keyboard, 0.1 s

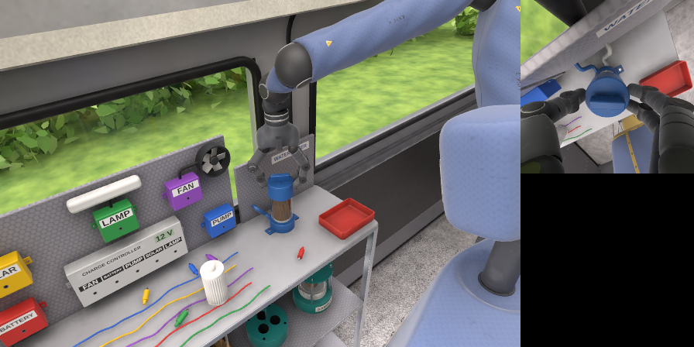R 17 516 765, 0 100 0, 100 0 4, 64, tips 0 -45 173, 15 41 175, -15 42 175. Camera 676, -4 54 84, 100 7 0

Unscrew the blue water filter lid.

> q11 x15
